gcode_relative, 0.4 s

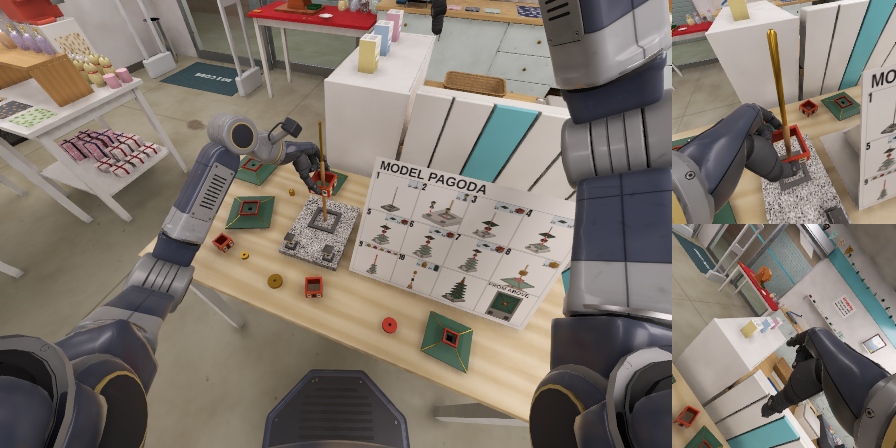R 626 -138 513, 42 -15 -89, 91 11 41, 72, tips 15 -12 123, 16 105 124, 6 44 75, -10 40 66, -22 39 60. L 572 44 178, -16 -48 -86, -95 32 0, 33, tips 16 -14 124, 15 -80 125, 6 -45 62, -10 -43 56, -22 -41 51. Base. Camera 110 1 594, 61 1 -79, 1 -100 0

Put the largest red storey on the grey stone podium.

T2 G91 G1 X-1.1 Y0.0 Z-74.9 A0.4 B0.1 C-0.1 S18.4
